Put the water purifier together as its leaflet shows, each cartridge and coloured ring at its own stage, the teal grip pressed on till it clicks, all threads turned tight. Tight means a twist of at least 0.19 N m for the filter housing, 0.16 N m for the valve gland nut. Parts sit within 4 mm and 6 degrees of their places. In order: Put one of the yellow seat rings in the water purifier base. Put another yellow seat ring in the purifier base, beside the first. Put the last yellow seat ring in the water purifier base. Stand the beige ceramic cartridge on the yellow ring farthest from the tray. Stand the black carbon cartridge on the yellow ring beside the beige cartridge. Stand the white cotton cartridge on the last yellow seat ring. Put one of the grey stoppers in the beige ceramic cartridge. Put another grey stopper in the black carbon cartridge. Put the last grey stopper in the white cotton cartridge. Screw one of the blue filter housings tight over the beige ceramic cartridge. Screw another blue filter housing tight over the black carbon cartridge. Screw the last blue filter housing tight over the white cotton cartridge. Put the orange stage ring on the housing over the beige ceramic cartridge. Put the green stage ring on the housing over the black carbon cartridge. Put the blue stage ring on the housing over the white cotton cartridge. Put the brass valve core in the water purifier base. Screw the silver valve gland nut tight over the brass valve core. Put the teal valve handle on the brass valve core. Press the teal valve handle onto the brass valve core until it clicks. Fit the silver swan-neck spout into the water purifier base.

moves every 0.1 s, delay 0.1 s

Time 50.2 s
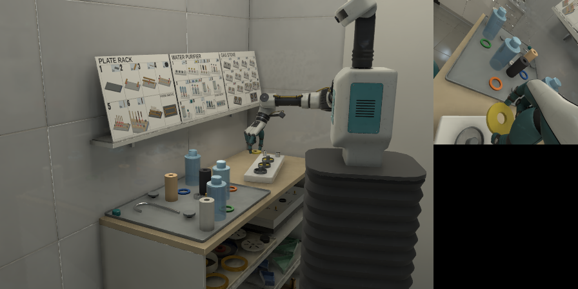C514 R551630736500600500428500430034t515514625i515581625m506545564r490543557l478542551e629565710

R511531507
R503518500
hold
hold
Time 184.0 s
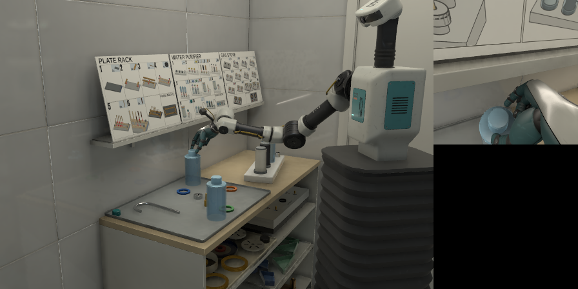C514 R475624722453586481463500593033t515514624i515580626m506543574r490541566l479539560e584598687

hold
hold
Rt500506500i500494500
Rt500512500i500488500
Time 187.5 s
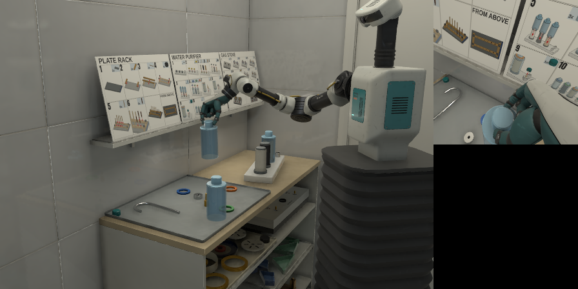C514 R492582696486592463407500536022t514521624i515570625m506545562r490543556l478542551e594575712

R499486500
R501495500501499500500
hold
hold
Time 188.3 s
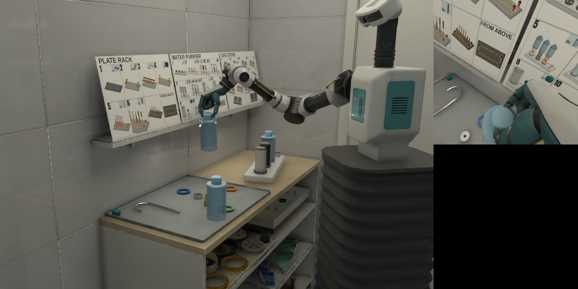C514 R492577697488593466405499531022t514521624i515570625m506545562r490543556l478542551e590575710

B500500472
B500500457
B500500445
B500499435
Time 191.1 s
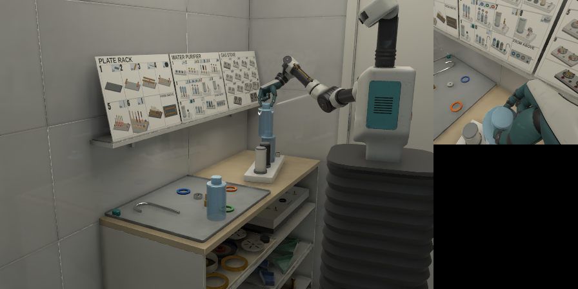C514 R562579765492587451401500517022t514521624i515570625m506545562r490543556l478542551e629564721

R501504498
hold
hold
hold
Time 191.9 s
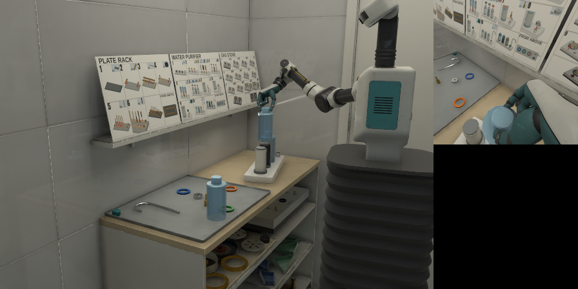C514 R562583764493587451401500514022t514521624i515570625m506545562r490543556l478542551e629565720

R502529497
R501535498
R501538498
R501537498
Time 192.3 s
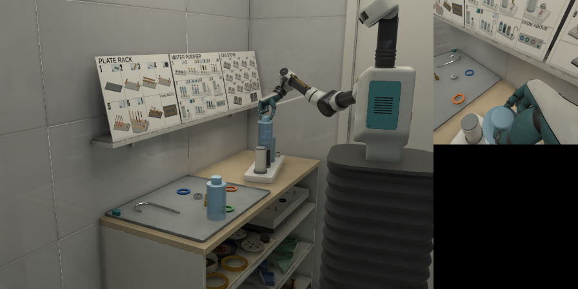C514 R562596764492586450401499514022t514521624i515570625m506545562r490543556l478542551e631570719

R501533497
R501525498501500500500
R502519497
R502513498
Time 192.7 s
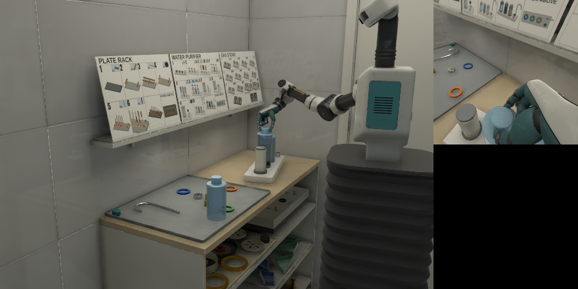C514 R562609765492586450401500514022t514521624i515570625m506545562r490543556l478542551e630574718

R501510497
R501504498
hold
R501497497
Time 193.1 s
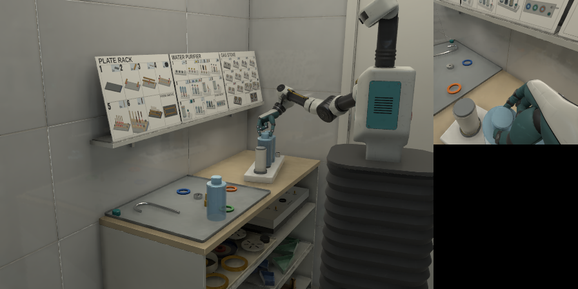C514 R562614765492586450401500514022t514521624i514570625m506545562r490543556l478542551e630574717

hold
hold
R502498498500509500500t501517496i503484496
R503498498500518500500i503483496
R504497497500523500500t501518496
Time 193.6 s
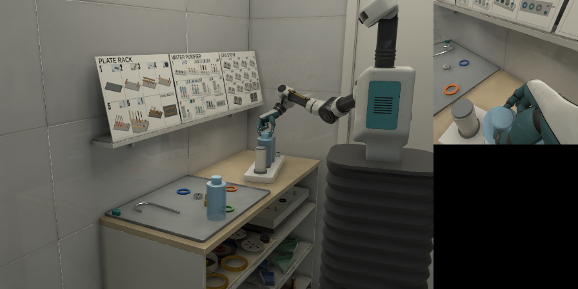C514 R562614765487587452403500525022t514521624i515570625m506545562r490543556l478542551e638578717

R504497497500525500500t502518496
R504498497500529500500
R504498497500532500500
R503498496500533501500
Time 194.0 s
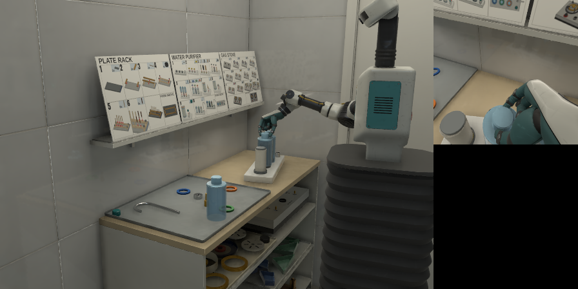C514 R563614764471587460420500560021t513522624i516571626m506545562r490543556l478542551e658581717

R503498496501533501500t504516497i502482495
R503498496501533501500
R502498496500533500500
R501498495500534500500
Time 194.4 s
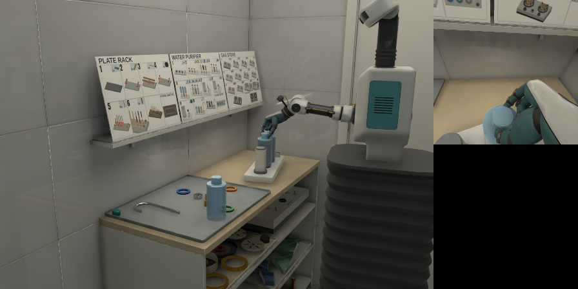C514 R563614764456587477453500588021t513523624i515572626m506545562r490543556l478542551e668583715

R501498495500540500500
R501498495501545500500
R501498496501549500500
R501498495501551500500
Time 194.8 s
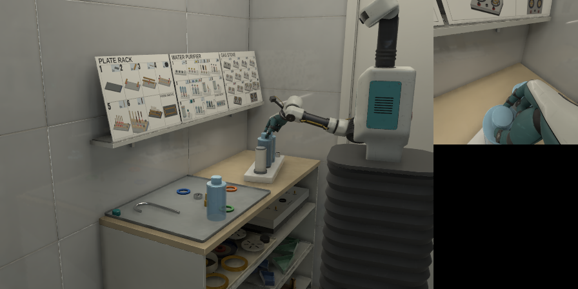C514 R563614764450586505509500600021t514523624i516571626m506545562r490543556l478542551e653602702

R500498495500555500500
R499498494500557499500
R498498494500557499500
R497498494500551499500
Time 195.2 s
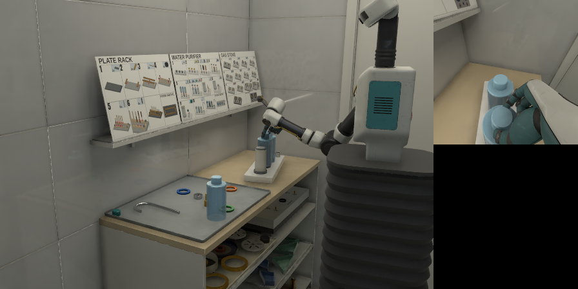C514 R563614764466586538575500567022t515521624i516570625m506545562r490543556l478542551e621606686

R498498495500542499500t502512497i501488497
R499498496500525499500t500504499i500497499
R500498497500507499500t500499500i500502500
R501497499498486498500t500497500i500503500
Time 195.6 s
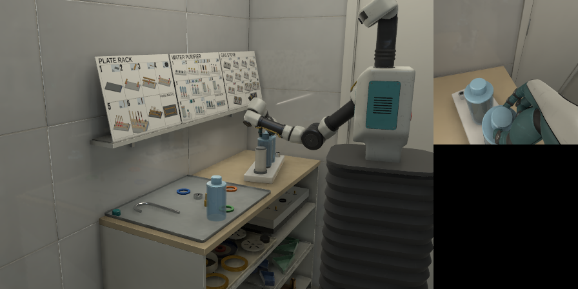C514 R563614763483586548594499534023t515521624i516572625m506545562r490543556l478542551e606598684

R502497500496468497500t500496500i500503500
R502497502494453496500
R502498502493445494500
R502498503495441493500m500499502r500499501l500499501
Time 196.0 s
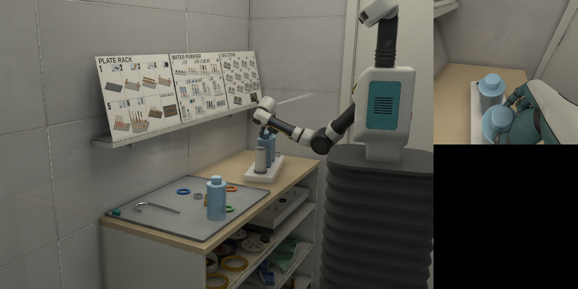C514 R563614763467591527562499579028t515517624i515575625m506545562r490543556l478542551e623606688

R500498502496439492500t500501500m500499504r500499504
R499497501498439491500m500498507l501497503
R499496501500440491500m500499507r500499503l501498505
R499497500501443492500r500500502l501499505
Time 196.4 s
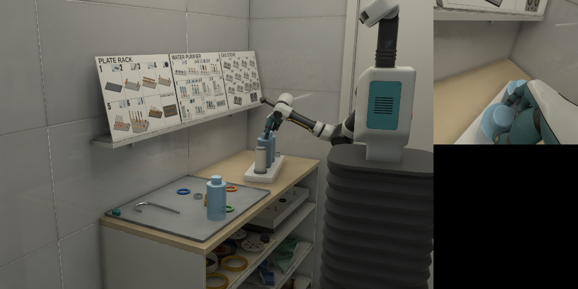C514 R563615764471596496483499599027t515518624i515576625m506543569r490541560l479539554e647600703

R498497500502446493500r500500502
R498497500503449494500i500499500r500500502
R498497500505452495500r500500502
R498497499505453496500
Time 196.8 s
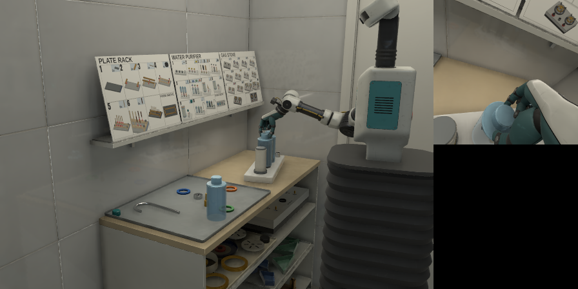C514 R563614763488598485423500563027t515518624i515576626m506543571r490541562l479540557e653588713

R498498499506454497500i500498500r500499501
R499498499506454498500
R499498498507453499500
R500497498507452501500
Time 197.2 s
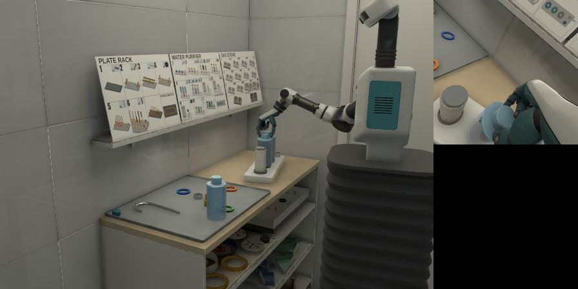C514 R563614764500599490400501505027t515518624i515575626m506543571r490540563l479540557e643584715

R500498498507453501500t500505500m500500503r500500503l500499502
R501498498507456502500
R500498497506462502500
R501498497504476502500t500501500i500497500
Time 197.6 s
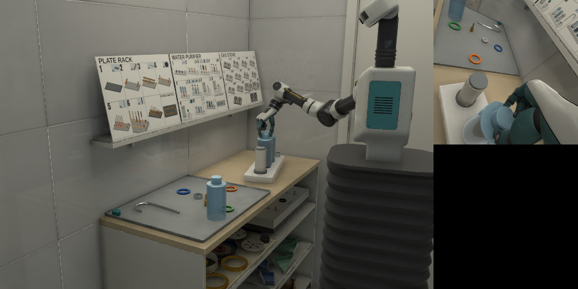C514 R563615764501600499415500448023t515521624i515575626m506543574r490540566l479539559e626577715

Rt500506499i501491499m500500499r500500498l500501499
Rt500514497i501485497m500500497r500500497l501500497
Rt501517496i502484496
Rm500500497r500500497l501501497
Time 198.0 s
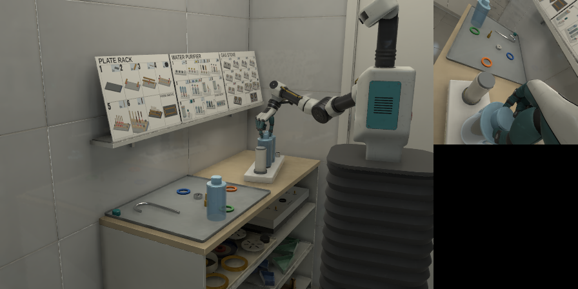C514 R563615764500600500420500441021t516522624i515571625m506543571r490540563l479539557e624575715

R501498499500509500500t501518496i502483496m500500497r500500497l501501497
R500498499500523500500m500500497
R501498499501535500500m500500497r500500497l500500498
R501498498501543500500m500500497l500500498
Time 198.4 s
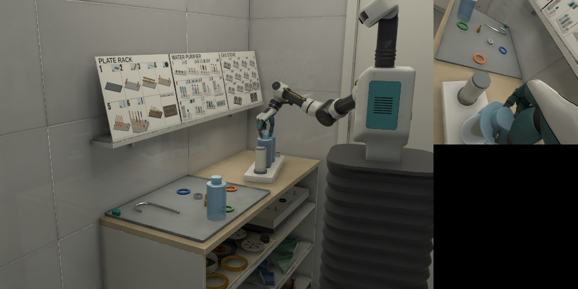C514 R562615764501600500407501464020t516522624i516571625m506543568r490540560l479540554e634581715

R501498498500547500500
R501498498500549501500m500500497r500501498l500501498
R501498499500548501500
R501498499500550500500
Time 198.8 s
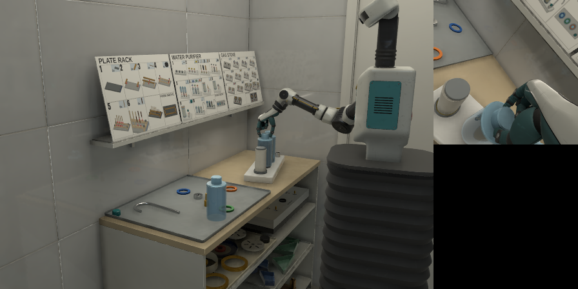C514 R562615763500600500404500527020t515523624i515572625m506543564r491541558l479541552e648588713

R501499499500554500500m500501498r499501498l500501499
R501499499501558500500
R501499499501559499500
R502499498500560499500m500501500r500502499
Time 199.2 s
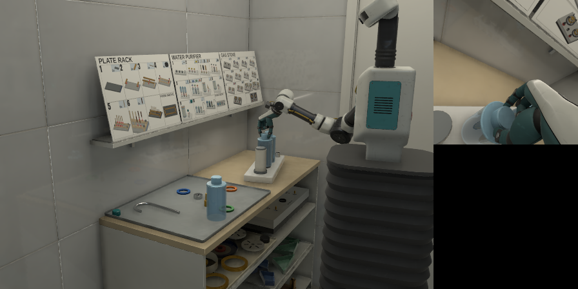C514 R562615764499600500449500586020t516523624i516572626m506544563r490542556l478542551e638599702

R502499498500561499500
R502499498500560499500
R502499498500561499500
R502499497500559499500
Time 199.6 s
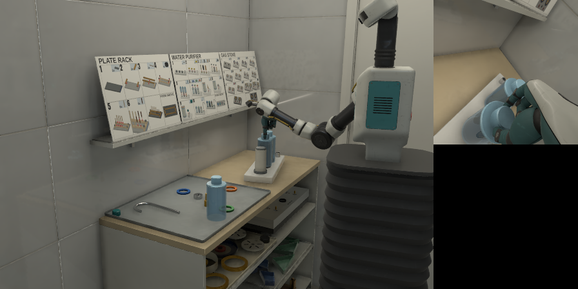C514 R562615764499600500529500596021t517523624i516572626m506545563r490543556l478542551e614598692

R502498497499553498500
R502498497499548499500
R502498497499541499500
R502498497500535499500
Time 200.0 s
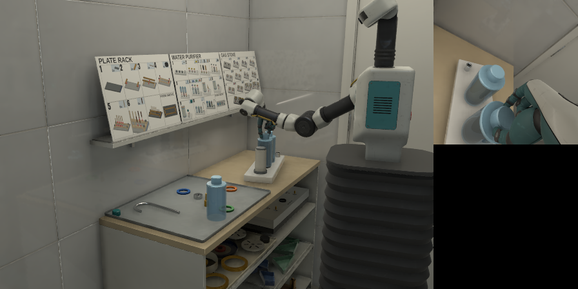C514 R562615764500600501582500557021t517523624i516572626m506545563r490543556l478542551e598582692

R502498496499528500500t499511497i501487497
R502498496499517500500t500503499i500496499
R502498496499505500500t500499500i500501500
R501498496499490500500t500497500i500504500
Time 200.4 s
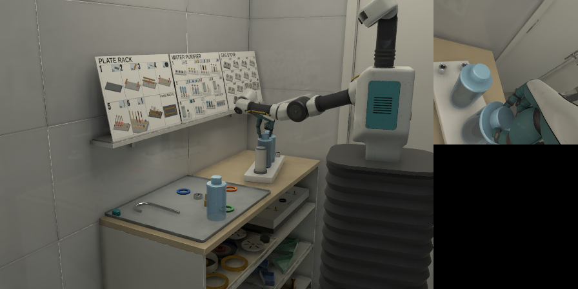C514 R562615764500600501594499534023t517521624i516572625m506545563r490543556l478542551e592570694

R501499496499479500500
R501499497499470500500i500502500
R501499498500463500500
R501499498500457500500
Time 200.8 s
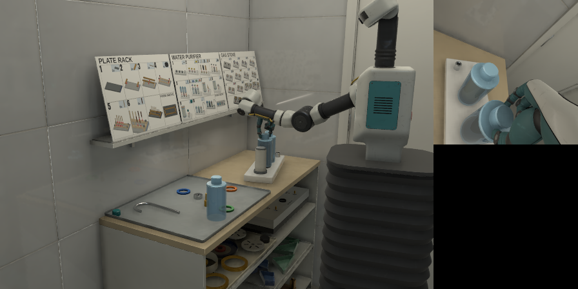C514 R562615763500600500575500566027t517519624i515576626m506545563r490543556l478542551e600586692

R502499498500450500500
R502498499500444500500
R501498499500441500500
R500497499500441500500m500499502r500499502l500499501
